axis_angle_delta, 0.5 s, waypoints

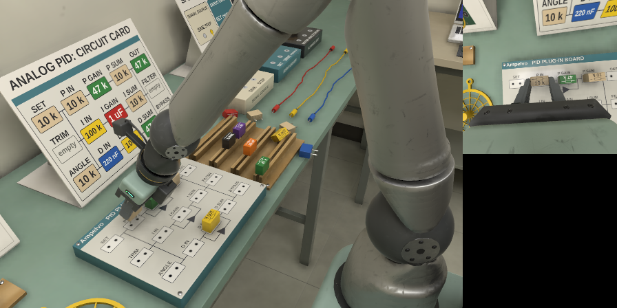R 496 72 48, 50 0 -87, 0 -100 0, 36. Camera 51 510 587, 39 -72 -58, -88 -48 0

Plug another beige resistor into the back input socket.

position: 0.0 0.0 -1.2; gripper: 0.0
